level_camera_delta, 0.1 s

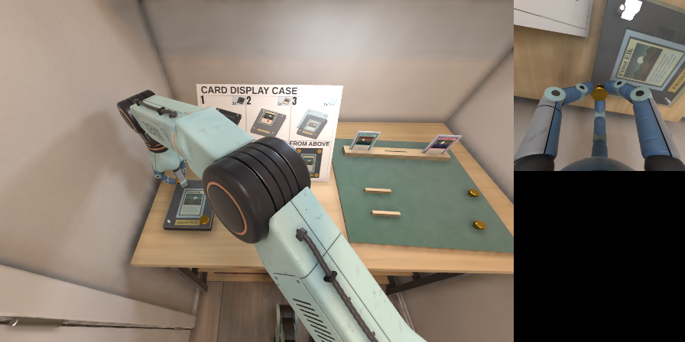R -247 521 378, 0 100 0, -31 0 -95, 20, tips 0 -18 146, 16 8 147, -15 10 147. Base. Camera 571, 0 79 62, 100 0 0

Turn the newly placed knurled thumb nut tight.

R500500500500553501485t500510496i485494493m513490493
